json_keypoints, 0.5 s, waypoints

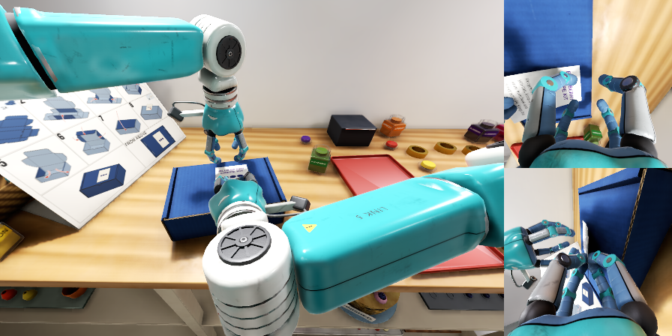R 414 -14 109, 91 3 -41, -31 70 -65, 0, tips 0 -7 122, 7 0 123, 0 6 123, -7 0 123. L 526 -3 116, 17 1 -99, 67 73 12, 46, tips 0 29 123, 30 0 123, 0 -30 123, -29 0 123. Base. Head -8 39. Camera 161 -12 358, 77 -11 -63, -14 -99 0
{"right": {"points": [304.4, -18.1, 157.8, 417.1, -21.1, 115.5, 410.9, -7.2, 102.6], "thumb": [0.0, -6.9, 122.2], "index": [6.5, 0.0, 122.6], "middle": [0.0, 6.5, 122.5], "ring": [-6.6, 0.0, 122.5]}, "left": {"points": [506.4, -4.1, 234.0, 548.3, 20.7, 119.5, 504.2, -27.4, 111.8], "thumb": [0.0, 29.5, 123.3], "index": [29.5, 0.0, 123.4], "middle": [0.0, -29.6, 123.0], "ring": [-28.9, 0.0, 123.3]}, "base": [0.0, 0.0, 0.000], "head": [-0.141, 0.681]}

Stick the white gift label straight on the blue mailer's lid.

{"right": {"points": [301.6, -17.6, 149.4, 414.3, -20.5, 107.1, 408.0, -6.6, 94.1], "thumb": [0.0, 2.7, 116.2], "index": [-9.0, 0.0, 112.9], "middle": [0.0, -8.9, 112.9], "ring": [8.7, 0.0, 112.8]}, "left": {"points": [505.3, -9.7, 225.5, 547.4, 14.9, 111.0, 503.2, -33.4, 103.3], "index": [30.0, 0.0, 123.7], "middle": [0.0, -30.0, 123.4], "ring": [-29.3, 0.0, 123.3]}}
